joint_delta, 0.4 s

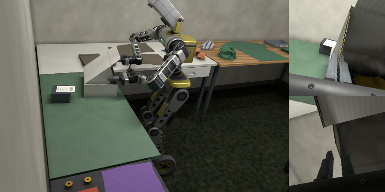R joints 55 47 -106 127 -46 -89 105, 445 -149 161, 100 2 0, -2 100 1, 16. L joints 57 40 -105 116 -42 -88 110, 488 139 139, 100 3 0, 3 -100 2, 2. Torso joints 428. Base. Camera 646 1633 895, -23 -83 -50, -97 20 11

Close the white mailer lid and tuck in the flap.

R559624488545556646464503 L500500499500498502502498 B500500500
